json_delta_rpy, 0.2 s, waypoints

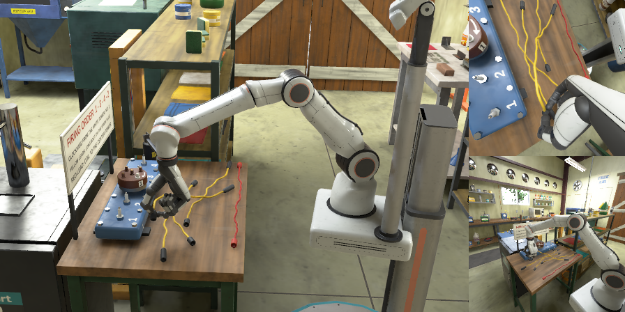R 681 296 112, 43 44 -79, -58 -54 -61, 4, tips 25 49 154, 25 84 156, 9 64 89, -15 61 79, -31 60 72. Base. Camera 121 1640 1007, 20 -88 -43, -97 -23 2

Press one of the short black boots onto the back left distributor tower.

{"arm": {"position": {"x": 31.2, "y": -15.8, "z": 12.9}, "rotation": {"roll": -7.1, "pitch": -4.8, "yaw": 3.3}, "grip": 0.00, "thumb": {"thumb_x": 1.7, "thumb_y": 17.1, "thumb_z": -8.2}, "index": {"index_x": 2.9, "index_y": -15.5, "index_z": -8.9}, "middle": {"middle_x": 0.0, "middle_y": 0.0, "middle_z": -0.1}, "ring": {"ring_x": 0.1, "ring_y": -0.2, "ring_z": -0.2}, "little": {"little_x": 1.2, "little_y": -1.0, "little_z": 0.4}}}
